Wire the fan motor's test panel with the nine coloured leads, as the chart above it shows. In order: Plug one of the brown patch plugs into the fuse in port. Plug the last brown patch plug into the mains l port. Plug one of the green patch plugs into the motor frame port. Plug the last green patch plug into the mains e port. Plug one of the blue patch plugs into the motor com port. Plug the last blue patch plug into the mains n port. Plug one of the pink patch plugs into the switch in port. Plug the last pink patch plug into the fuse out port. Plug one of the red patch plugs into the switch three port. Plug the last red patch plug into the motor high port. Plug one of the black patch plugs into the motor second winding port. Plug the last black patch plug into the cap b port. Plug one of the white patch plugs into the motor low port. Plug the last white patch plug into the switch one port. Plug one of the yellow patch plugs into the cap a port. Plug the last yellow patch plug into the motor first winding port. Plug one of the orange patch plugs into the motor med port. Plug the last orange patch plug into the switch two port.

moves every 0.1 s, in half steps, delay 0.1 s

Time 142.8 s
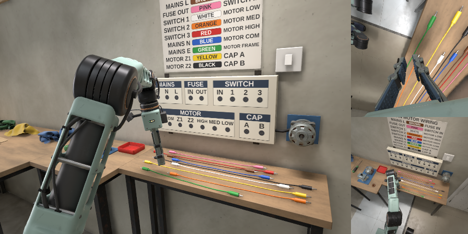C513 R488583438515599499497502600018e471508352

R605516516500532478500e526526535
R609516515499532473500
R608510509497528471500
R605504504495522469500
R606502496494518466500
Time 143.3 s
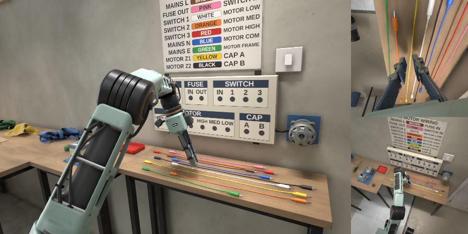C513 R520586441539591489526501597018e477516362

R605498490492516464500
R606494488490514464500e511528530
R604494488488512463500e514532533
R606494488488514465500
R601492493487516467500
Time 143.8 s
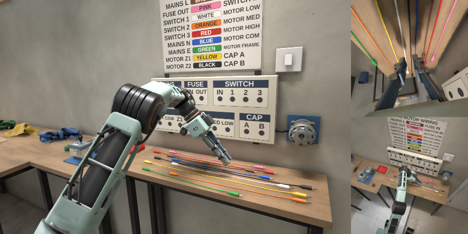C513 R546585438561575474538501592018e480525372

R580492498490514474500
R557494502493510483500
R530496501496504489500
R510500502
hold
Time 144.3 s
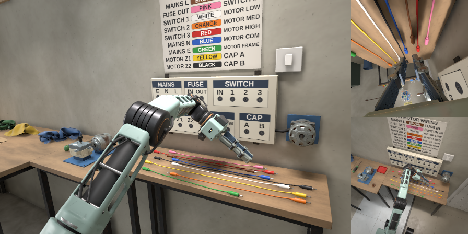C513 R559584438568564465545500589018e481534380

R500500500
R500504502
R505516509
R511528518
R513536521
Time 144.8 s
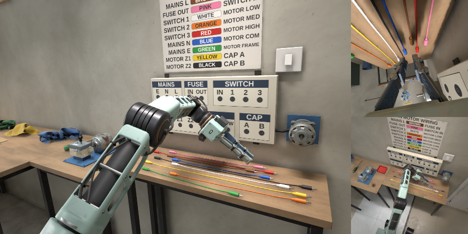C513 R561588440568564465545500589018e482536382

R509536518
R504530511500500500500
R501528504
R502522500
R500522500
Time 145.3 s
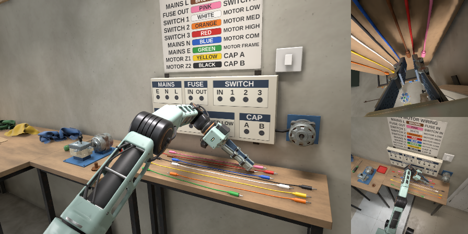C513 R561595442568564465545500589018e483541385

R500514500
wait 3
R500508500
hold
hold
R500508500500500502481
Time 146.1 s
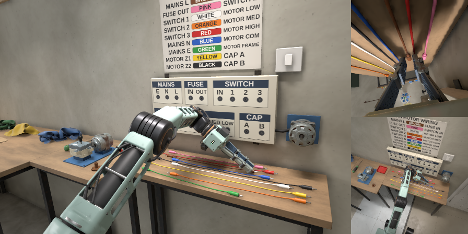C513 R561596442569564465545499589018e483541385

hold
hold
hold
hold
hold
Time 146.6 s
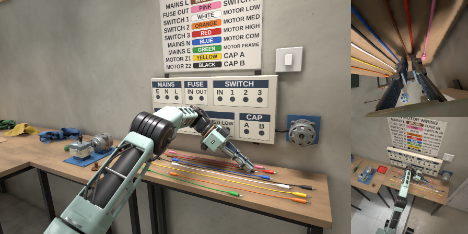C513 R562596443569564466545499589010e483541385

hold
hold
R495490495
R494474491
R495464491e502486488
R497470493
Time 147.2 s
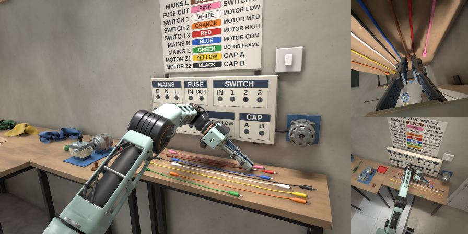C513 R561591441568565466545500589010e483539383

R499484496
hold
hold
hold
R478484498498492498500
R456468498499482496500
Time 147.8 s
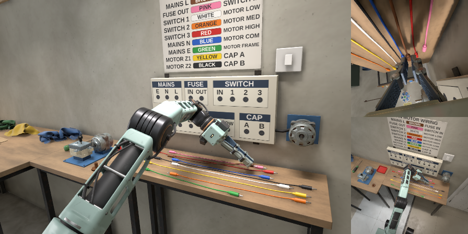C513 R559589441569564466543500590010e482536381

R434452496499472496500
R422448492498466498500
R416442491499464496500
R420444492499466496500
R420446492499466496500
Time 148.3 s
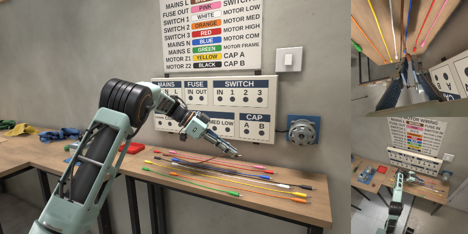C513 R541576439579560487517500599010e469512362

R424448493498466498500
R432450494498464498500
R440454494500464500500
R450456495500464500500
R453456500500464500500
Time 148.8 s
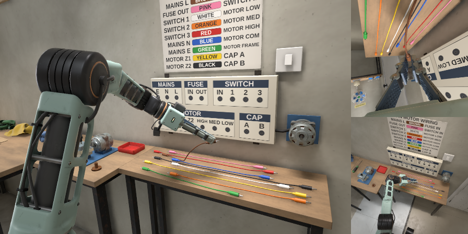C513 R521561437580557517480500598010e453500341

R459454505500464500500
R460452507500464500500
R466452520500462500500
R471454536500462500500
R477454551498464502500
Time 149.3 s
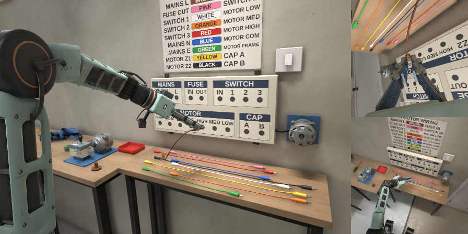C513 R512550440571557540451500587010e441497328

R481454562497464504500
R488458571497464506500
R490456581497462504500
R493460588495464503500
R495464586495466503500
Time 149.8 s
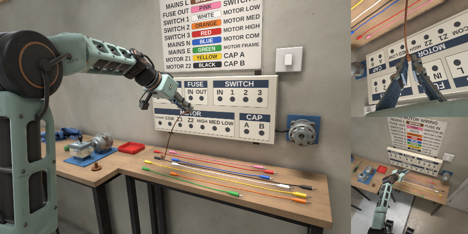C513 R508538459552562559425500566010e450498335

R496472570497472504500e559518545
R500480549498480502500
R502490525
hold
hold
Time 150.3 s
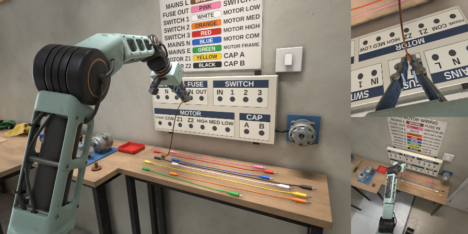C513 R507533474539565566414500551010e459502343

R500500498
hold
hold
R503494507500496500500
R503492515498492500500
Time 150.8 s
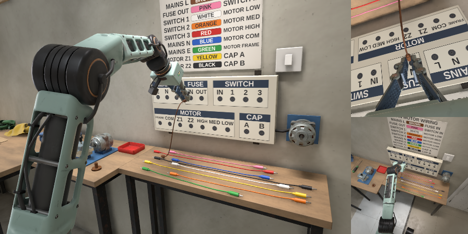C513 R507533473539564566414500551010e460502344

R507496517498492500500
R507500517
R509502516
R509500516
R506500511
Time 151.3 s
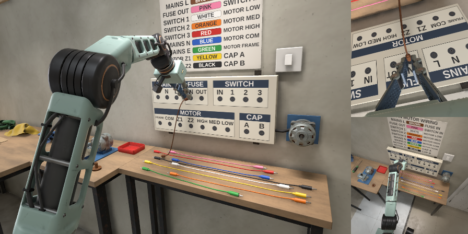C513 R509532478536565567412500547010e464504348

hold
hold
R508500514504500499500
R514500525
R516500527505500497500
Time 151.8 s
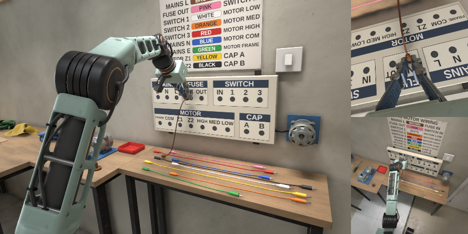C513 R510532480536565567412500547010e465505350

R517500529
R514502525
hold
R506500511504498499500
R499500504502498500500
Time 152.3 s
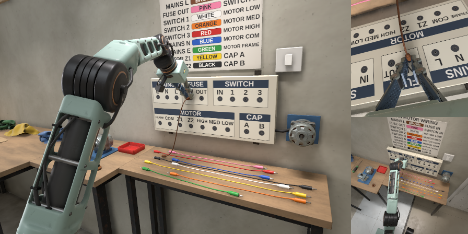C513 R511532481537565566412501548010e466506352

R500500502
R500500502
hold
hold
R500500502500498500510
hold
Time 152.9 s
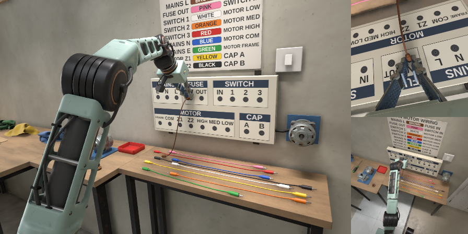C513 R511532481536565567412501547010e465506351

hold
R504502501
R499494492
R490480478
R468474460507500497507
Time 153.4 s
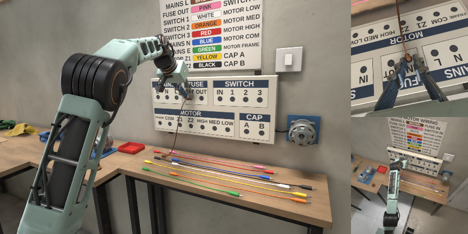C513 R510531480536565567411501547021e464505349

R449486444513498494500
R437514440518494491500
R434548448520486491500
R448564462517482493500
R470558476509482495500
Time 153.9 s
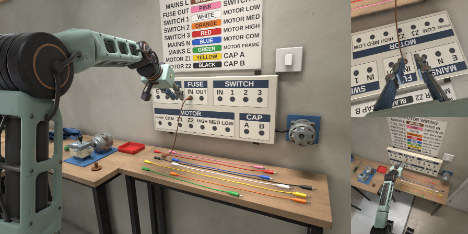C513 R496535466535552578408500540027e442497327

R482550489504480499500
R483544493502480500500
R485548495500478500500
R486550498498474500500
R488554500498472500500
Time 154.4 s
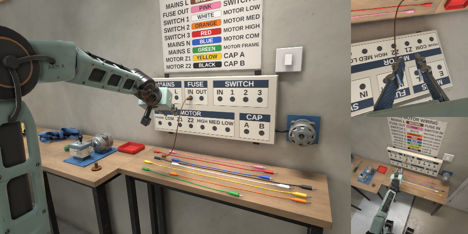C513 R491548463520548585403500523027e441496326

R487558502498468500500
R489562504496464501500
R491564506492464501500
R488562510490464498500
R487560514486464498500
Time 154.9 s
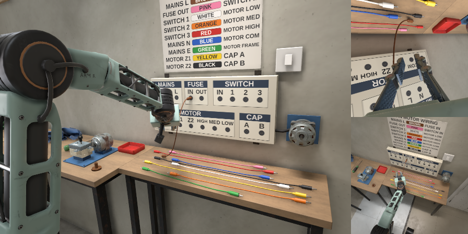C513 R488564464493552585400500492027e454498334

R491554517484466497500
R491550519483468495500
R490542523481470495500
R487530528479474492500
R488524532477474490500
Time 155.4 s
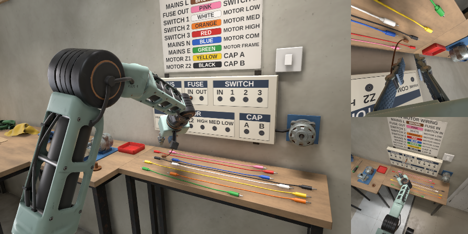C513 R485578470470567568408500460027e468505348

R486518536478474488500
R489520537480476488500
R489514530486482489500
R494512523491488492500
R496504511496494497500
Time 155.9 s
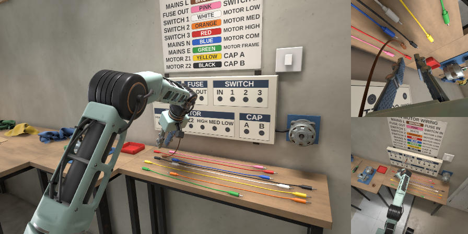C513 R482582478466579550418500443027e472515364

hold
hold
hold
R505516507498500498500
R510534514495500495500
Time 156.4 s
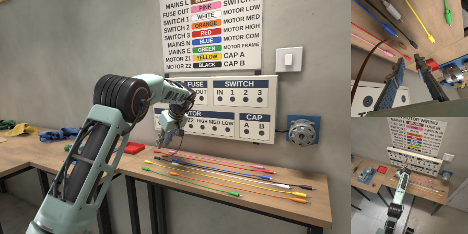C513 R482583479465580549419500442027e473516366

R509542516494500497500
R508536512496500497500
R505530507
R502528502
R500524500
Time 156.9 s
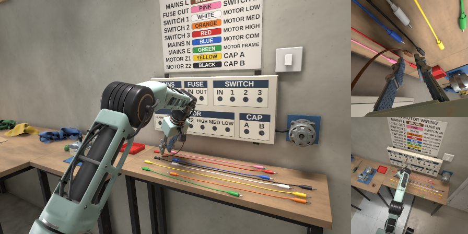C513 R484593482467583546419500442027e474520370

R500520500
R500512500
hold
hold
hold
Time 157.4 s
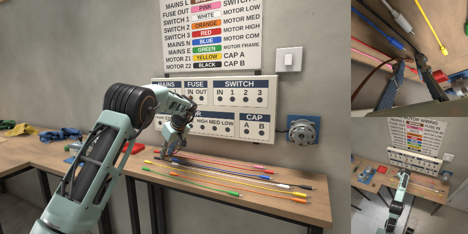C513 R484596482467583546419500442027e475521371

hold
R500498502
R499496504
hold
hold
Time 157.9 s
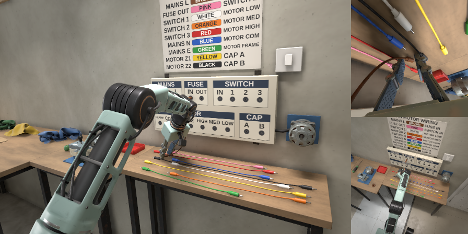C513 R484596483467583546419500442027e475521371

hold
R500500500500500500472
hold
hold
hold
hold
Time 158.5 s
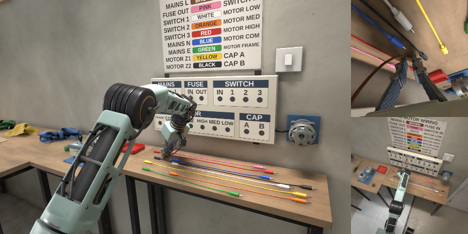C513 R484596483467583546419500442011e475521371

hold
hold
hold
R498478498500502500500
R497454493500506500500
R492438488504516503500
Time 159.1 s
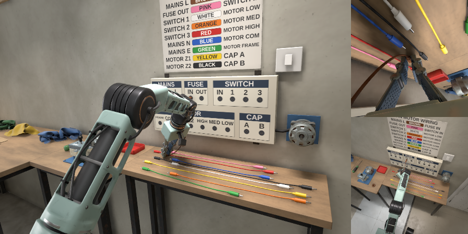C513 R483591482468583546417500444010e473519369

R486438485506526503500
R487438481508534503500
R489442484508534503500
R492442486508536503500
R496444489508536503500
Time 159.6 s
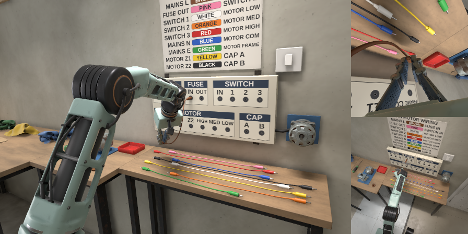C513 R481576478480579558406500467010e462507356

R503442494508534503500
R508438499508534501500
R516434503508536499500
R517434505508536499500
R521432508508536499500
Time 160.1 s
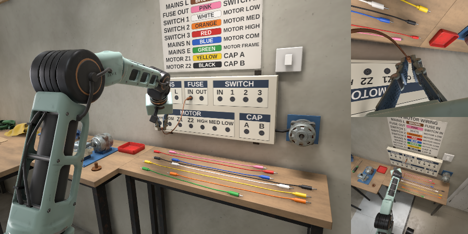C513 R483559478500573568400500500010e452501348

R523436510508536499500
R522436512510538500500
R520438512511538498500
R520438512509536495500
R520442514507534497500
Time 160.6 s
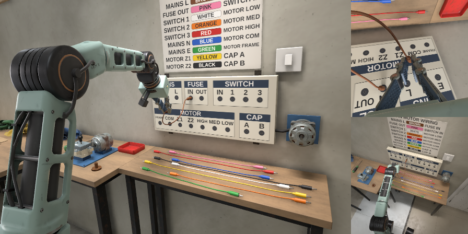C513 R489540481527567569407500537010e447501348

R518454513507528497500
R512468510505520497500
R506484503
R502496500502502500500
hold
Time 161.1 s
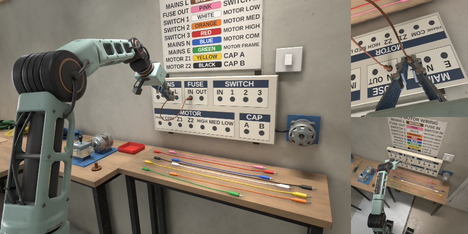C513 R492533483539565566414501550010e445502352

R500500500
R500500502
R503500507500502500500
R506500511
R508500514
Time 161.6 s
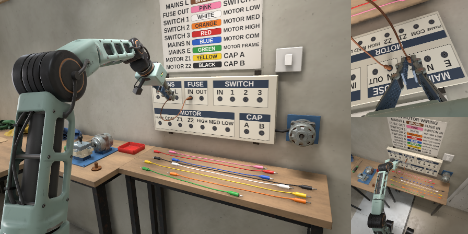C513 R492533483539564566414500551010e445503354

R508502512500500498500
R506502511
R506500511
R505500507
R503500505502500500500
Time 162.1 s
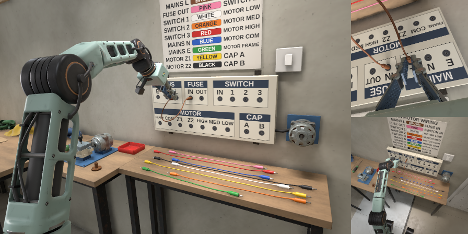C513 R494533486540564566414501551010e446504357

hold
hold
R508500514502500498500
R514500525
R516500527505500497500
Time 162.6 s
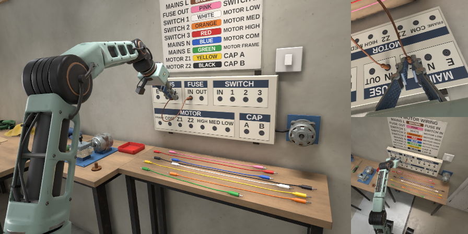C513 R495533488539564566414500551010e446505359

R517502529
R514500525
R513500521
R503502507502500498500
R498502498500500500500
